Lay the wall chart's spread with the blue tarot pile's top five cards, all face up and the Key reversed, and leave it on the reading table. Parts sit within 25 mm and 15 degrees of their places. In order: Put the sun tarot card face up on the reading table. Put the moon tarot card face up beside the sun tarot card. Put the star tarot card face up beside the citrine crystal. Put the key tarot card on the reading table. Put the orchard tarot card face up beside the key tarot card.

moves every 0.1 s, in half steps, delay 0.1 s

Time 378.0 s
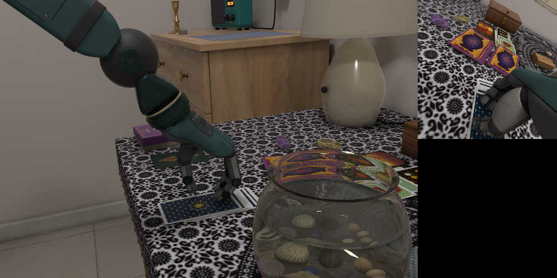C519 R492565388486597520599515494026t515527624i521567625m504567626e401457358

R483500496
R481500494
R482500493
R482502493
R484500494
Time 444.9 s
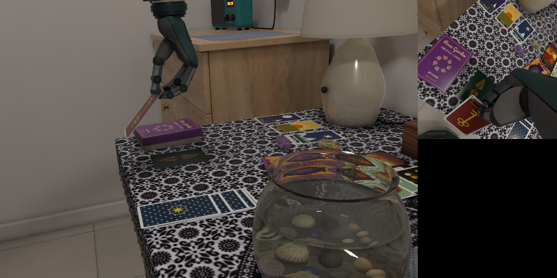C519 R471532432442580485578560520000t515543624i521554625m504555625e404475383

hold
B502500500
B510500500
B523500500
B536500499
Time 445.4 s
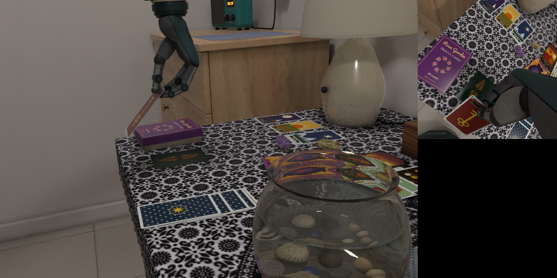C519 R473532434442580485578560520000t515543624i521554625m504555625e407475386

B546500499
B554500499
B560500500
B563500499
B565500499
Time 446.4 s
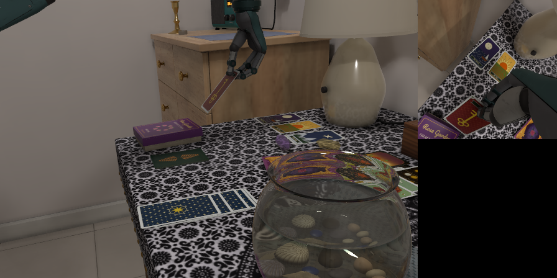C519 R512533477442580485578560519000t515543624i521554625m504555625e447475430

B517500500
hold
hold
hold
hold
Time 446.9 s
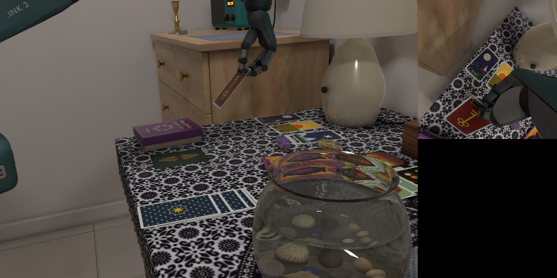C519 R516533482442580486578560520000t515543624i521554625m504555625e449475433

R499522502
R499542502
R500556503
R500558503
R499550502
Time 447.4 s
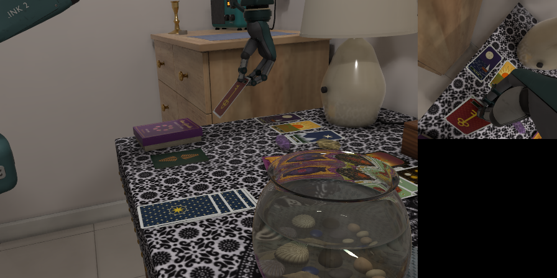C519 R516542482442580485578560519000t515543624i521554625m504555625e450476434

R502538501500500500500t502506498m500497498
R509530502
R517528504
R522524505
R519524506
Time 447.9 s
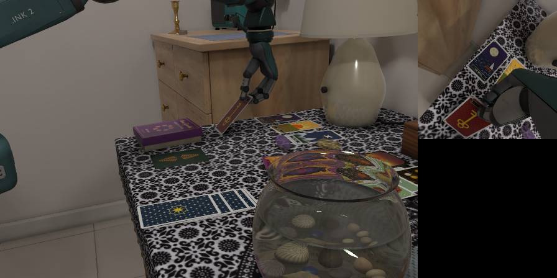C519 R518551483442580485577560519000t516543624i521554625m504555624e453483435

R517526504500502500500
R515526504
R509516502
hold
R500500500
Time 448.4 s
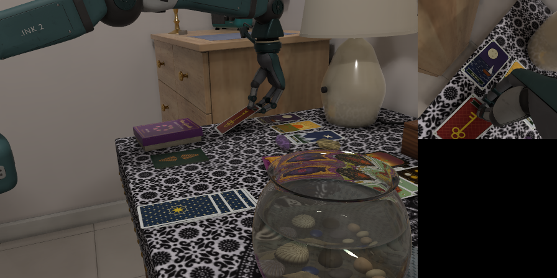C519 R522557484441580486577560519000t516543624i521554625m504555624e455491436

hold
Rt500504499i500495498m500497499
Rt500501500i500498500m500499500
Rt500499500i500501500m500501500
Rt500497500i500503500m500503500
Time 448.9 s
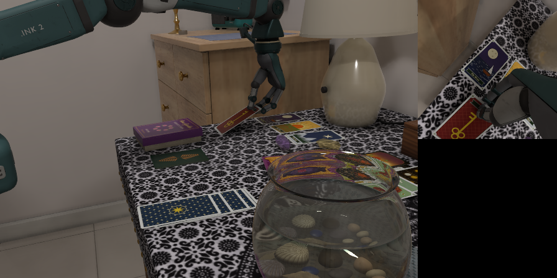C519 R522557484441580486578560519000t516542624i521555626m504556625e455491436

Rt500495500i500505500m500505500
Ri500504500m500504500
Rt500495500m500501500
Rt500496500
R500502500501500498500t500496500m500500501
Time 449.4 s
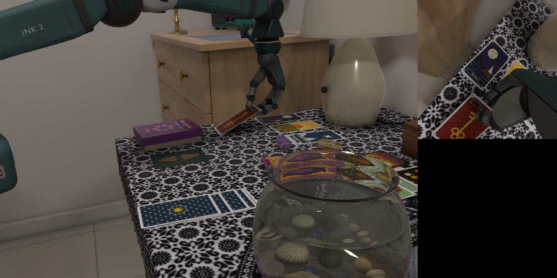C519 R522557484441580486578560519009t515536624i521560625m504560625e455491436

R498514499505500491500i500501500
R494524498510500482500
R495528496510500482500
R501526498508500488500
R515518504
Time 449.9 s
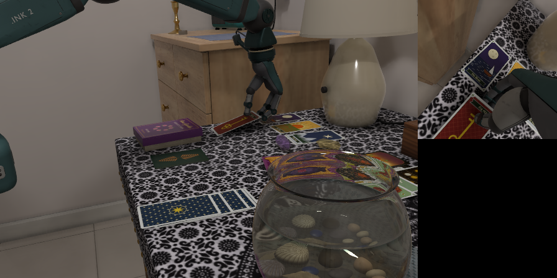C519 R522563484451587491584550523012t515533624i521561625m504560626e452479434

R523506507501502498500
R530500507
R530496507501502498500t500494500i500506500m500506500
R521482497503502497500t500493500i500507500m500507500
R508466481504504495500
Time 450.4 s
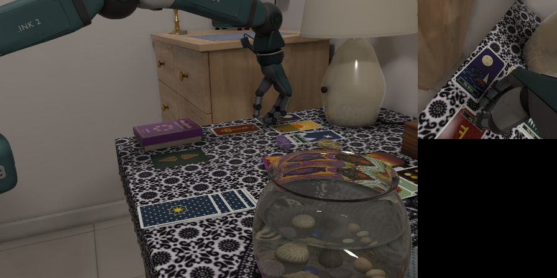C519 R529562485452587493585548522020t515529624i521565625m504565626e455487434

R504458449506510490500
R506460419510516485500
R506470397511520481500
R506482390511522481500
R509490387510524479500
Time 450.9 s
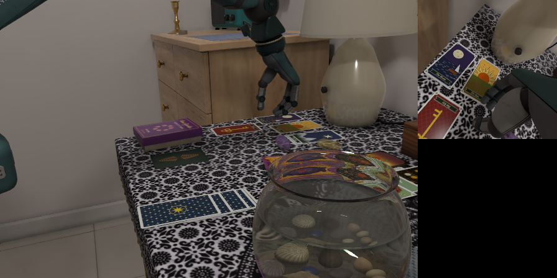C519 R531554464465593507593534511026t515527624i521568625m504567626e447463420

R509494387510524479500
R508498394508522481500
R508500407507518482500
R507502427504514485500
R505500447502510491500
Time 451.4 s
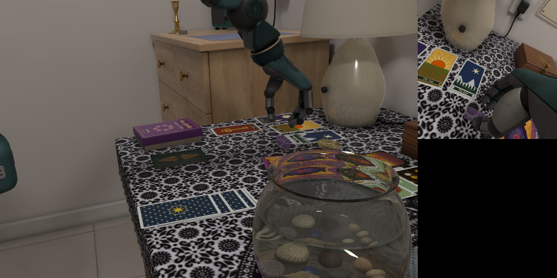C519 R533553440484597519598517495026t515527624i521568625m504567626e440452408

R503500471501506496500
R502500488
R501500496
hold
hold
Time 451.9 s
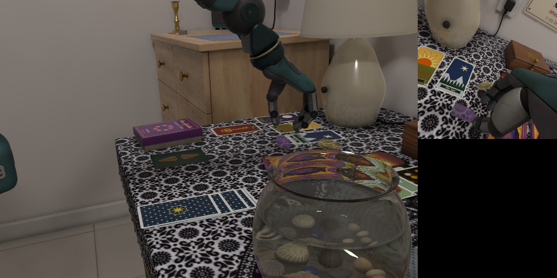C519 R534553436487597520599515493026t515527624i521568625m504567626e440451407

hold
B497500500
B489500500
B476500500
B463500500
B453500500
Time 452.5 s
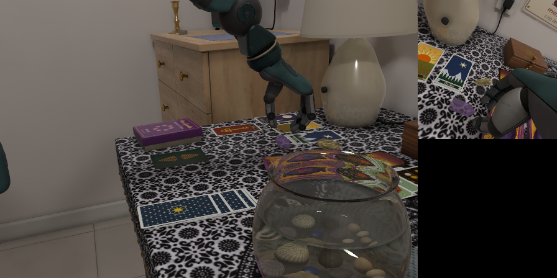C519 R530554431486597520599515493026t515527624i521568625m504567626e434451400

B445500500
B440500500
B436500499
B436500499
B439500500
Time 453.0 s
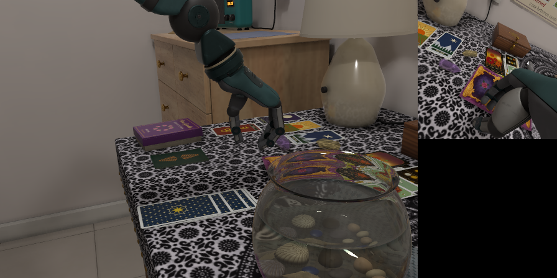C519 R509553407487597520599515493026t515527624i521568625m504567626e412451375

B444500500
B452500500
B462500500
B474500500
B486500500
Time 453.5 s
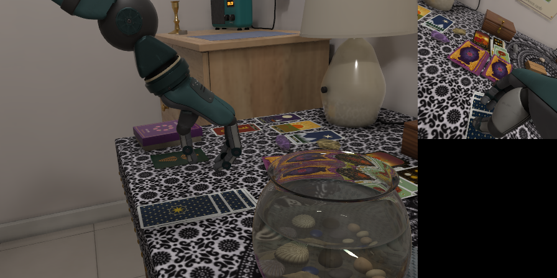C519 R491553388487597520599515493026t515527624i521568625m504567626e396451358

hold
hold
hold
hold
R506516502
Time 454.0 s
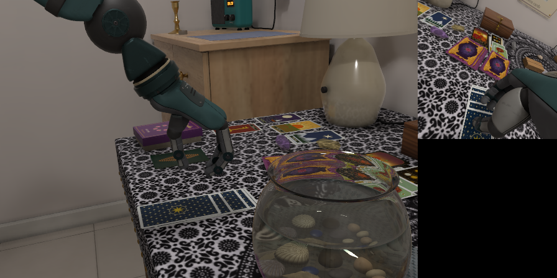C519 R490553387487597520599515493026t515527624i521568625m504567626e396451357

R513532506
R518542507
R515544504
R509538502
R503526503
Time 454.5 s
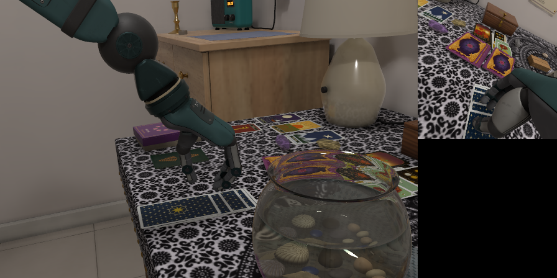C519 R493563388486597520599515493026t515527624i521568625m504567626e402457359

R500514500
R498508499
R490504497
R481502494
R481502494
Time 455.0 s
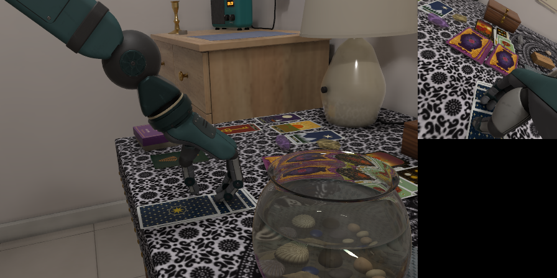C519 R492565387487597520599515493026t515527624i521568625m504567625e402457359

R484502497
R486502498m500501500
R486502498
R487500497
R487500497
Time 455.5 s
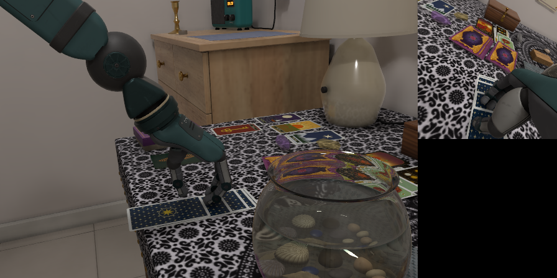C519 R488566386487597520599515493026t515526624i521568625m504567625e400455358

R487500497
R488500498m500501501
R500498500
R512494505
R516490506
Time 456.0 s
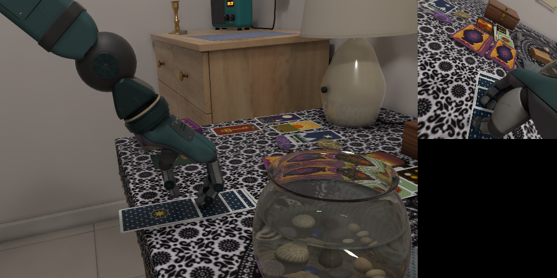C519 R486565386487597520599515493027t515526624i521568625m504568626e399454358

R515486504
R506478502m500499499
R496474499
R483476496
R477480493
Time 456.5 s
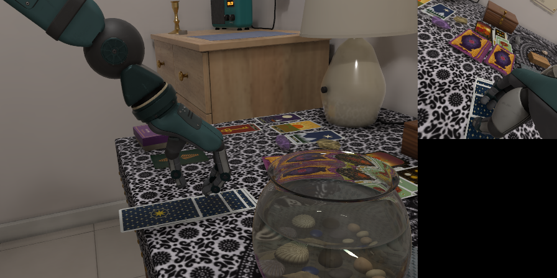C519 R488560386487597520599515493026t515526624i521568625m504567625e396452357

R484488494
R494496498
hold
hold
B499500500
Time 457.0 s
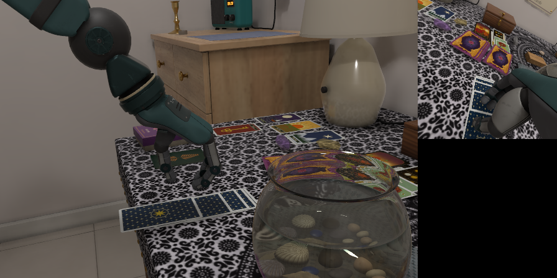C519 R485558385487597520599515493026t515526624i521568625m504567625e395450357

B492500500
B484500500
B481500500
B488500500
hold
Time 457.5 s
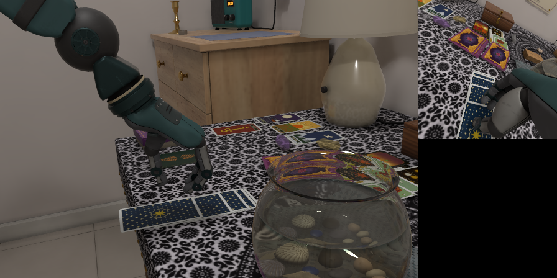C519 R481558381487597520599515493026t515526624i521568625m504567625e390450352

hold
hold
hold
R481496494499492489500
R462494489495486475500
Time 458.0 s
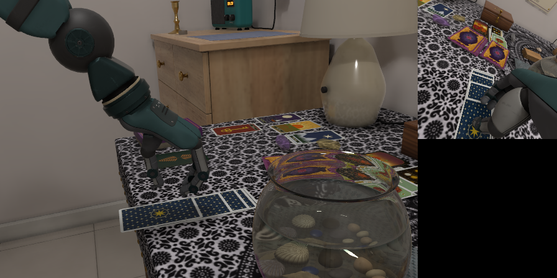C519 R481558381488597520599514493026t515526624i521568625m504567625e389449352

R443494483495480459500
R438500484494480451500
R438506484494482445500
R444510486494484442500
R451520487496488439500
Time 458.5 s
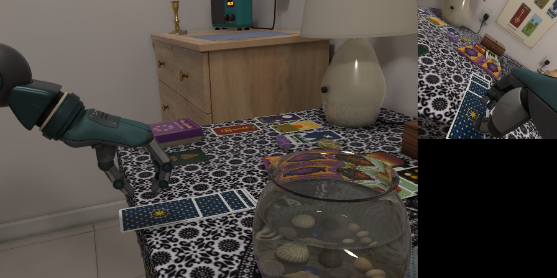C519 R467558376526595516595472510026t515526624i521568625m504567625e380443350

R458526491498492441500
R468534494501494443500
R477538496504496443500
R490542499504498451500
R503542503505500463500
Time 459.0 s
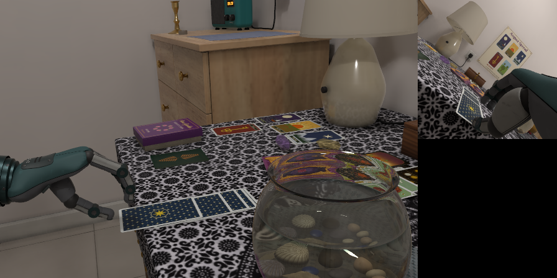C519 R460564374570569518567428516026t515526624i521568625m504567625e402463356

R516528506504500477500
R520512507t500504500i500495500m500496500
R519502506
R513500503i500495500m500496500
R509500502t500503500i500494500m500496500
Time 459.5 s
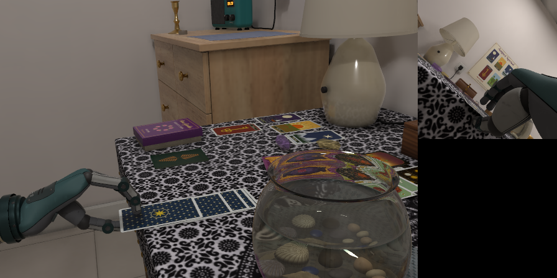C519 R464568375579558520557419514019t515529624i521564625m504564625e408472357

Rt500503500i500495500m500496500
Rt500503500i500494500m500496500
Rt500503500i500494499m500496500
Rt500503500i500494499m500496500
Rt500504500i500495500m500496500
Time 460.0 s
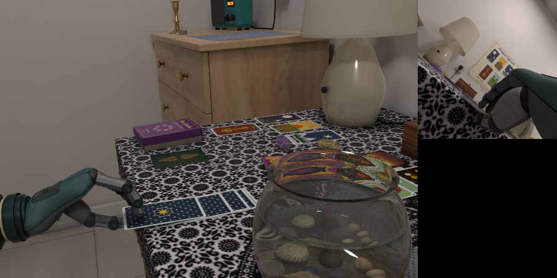C519 R464568375579559520557419514008t516533624i521555625m504558625e408472357

Ri500496500m500495500
R500496500t499500500i500501500m500495500
R500484500t500499500m500495500
R502470501t500504499i500497499m500501500
R507454504t501509497i500493498m500501499
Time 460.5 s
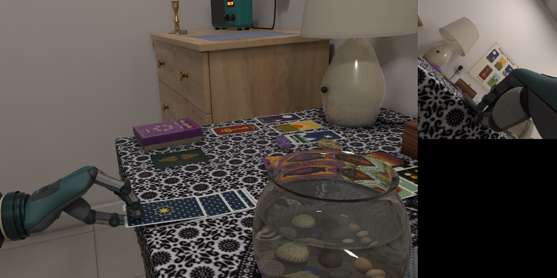C519 R464566375579559520557419514004t515534624i521554625m504552625e406468357

R513442503t501512497i499491498m500500499
R515434504i499493498m500498499
R516434506t500507498
R515438504t501507498i500493498m500497499
R510448503500500500500t501507498
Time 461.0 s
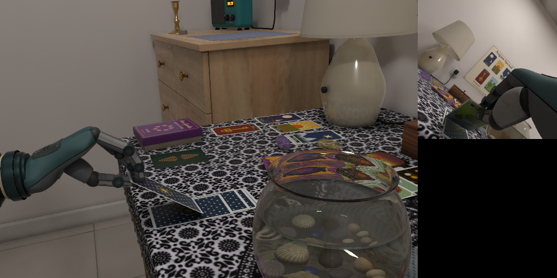C519 R468550377579559520557419514000t515540623i521550625m504553625e394454354

R504460501i499493497
R502472501t501509498i499492497m501497499
R500486500
hold
hold
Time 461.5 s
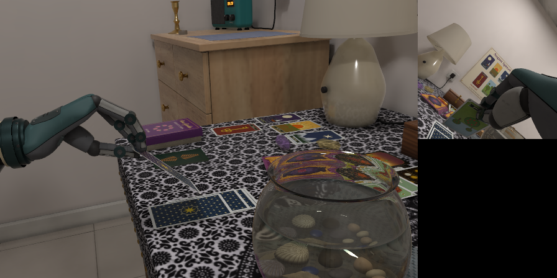C519 R469542377578559520557419514000t515539624i521549625m505552625e389449352

hold
R502490504479498500500
R504480511457496501500
R506472524438490502500
R510472535421484504500
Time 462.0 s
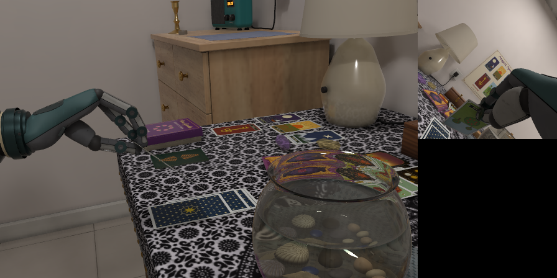C519 R470539378578562509556424532000t515539624i521549625m505552625e381444352

R514474546414478506500
R519478555415472507500
R521482562417466508500
R521486568420462508500
R523490572423458508500
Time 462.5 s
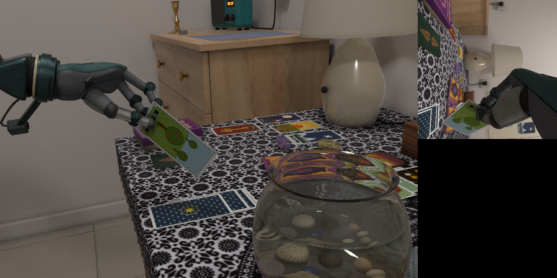C519 R475533390577560479543476587000t515539624i521549625m505552625e371439353

R523496575425454508500
R525498576427450509500
R526498577430448509500
R526500577433444508500
R526502577435440508500
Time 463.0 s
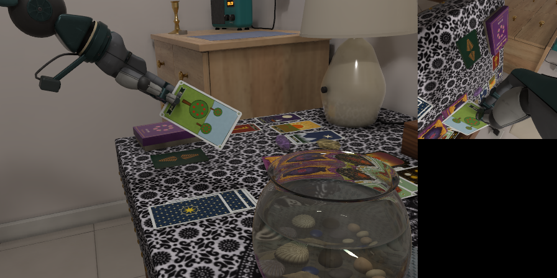C519 R482532409584549478499542591000t515539624i521549625m505552625e377444362

R528502579437438510500
R531506578440434512500
R534510578444432513500
R533512575449432514500t502510496i499494497m500496498
R531516568457436514500
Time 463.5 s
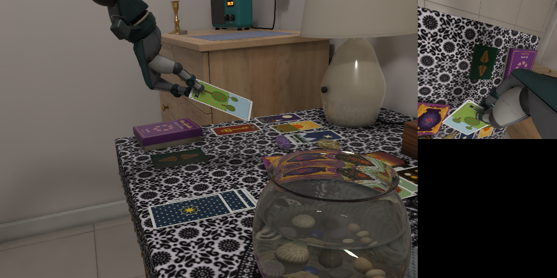C519 R491534431586552503451578539000t515539624i521549625m505552625e392461376

R529520559466442513500
R523528541475458511500
R516532527486472507500
R510520513493486502500
hold
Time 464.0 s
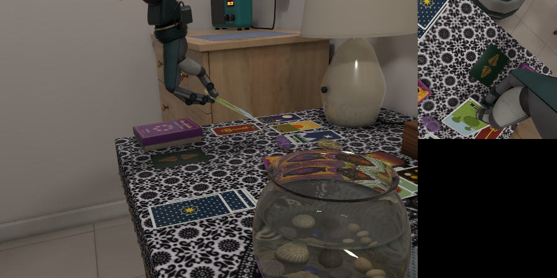C519 R496541444574563522436577495000t516540624i521550625m505552625e403486386

hold
R500498500501502498500
R500500500
hold
hold
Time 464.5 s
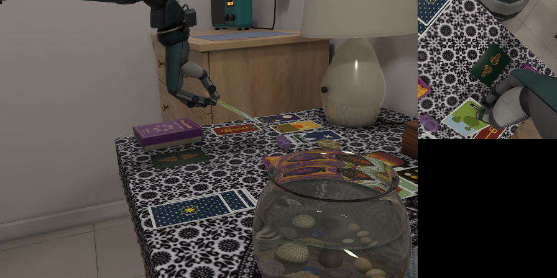C519 R496541444574563522436577495000t516540624i521550625m505552625e402486386

B501500500
B510500500
B524500500
B535500500
B536500500
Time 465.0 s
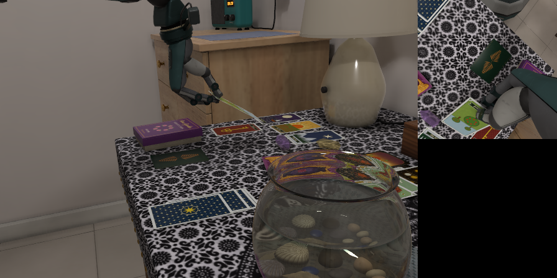C519 R501541449575563523437577495000t516540624i521550625m505552625e408486392

B525500500
Rt502508497i499492497
hold
hold
hold
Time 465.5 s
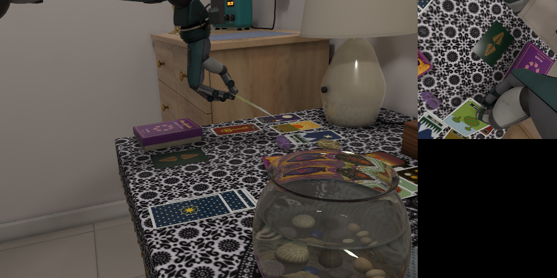C519 R506541455575563522436577495000t516539624i521549625m505552625e413486397

hold
hold
hold
R504518501
R506536502500502500500
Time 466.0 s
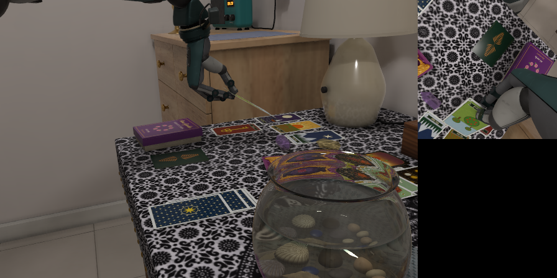C519 R506541456575563522436577495000t516539624i521549625m505552625e413487397

R506548502
R506550502
R503542503
R500532500
R491530498
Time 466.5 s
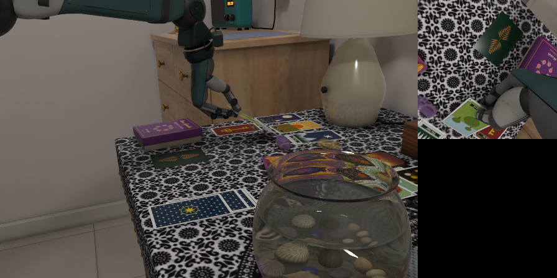C519 R508554456575563522436577496000t516539624i521549625m505551625e414491398

R488530495
R491520498
hold
hold
hold
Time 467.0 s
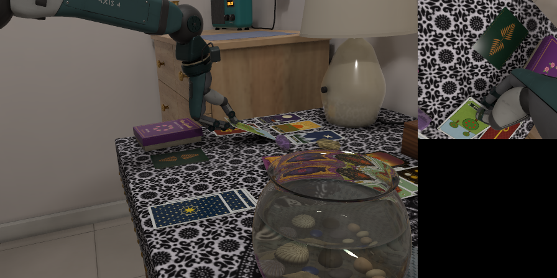C519 R506558455575563522436577496000t516539624i521549625m505552625e413489398

Rt501504499i499496499m500499500
Rt500499500i500499500m500499500
Rt500498500i500502500m500502500
Rt500496500i500504500m500504500
Rt500494500i500513501m500508500
